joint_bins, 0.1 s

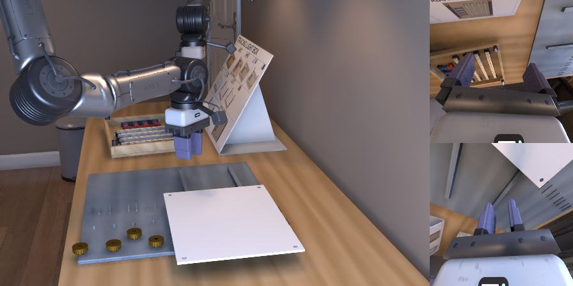R joints 21 26 -61 104 31 -91 82, 355 -103 105, 0 0 -100, -38 -93 0, 27. L joints 64 54 -114 129 44 -62 97, 294 208 185, 4 -11 -99, 13 -99 11, 94. Torso joints 641. Base. Camera 687 -1279 521, -21 93 -31, 98 22 -3

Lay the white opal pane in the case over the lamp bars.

128 129 128 128 128 129 126 89 124 115 132 119 128 128 136 255 129 128 128 128
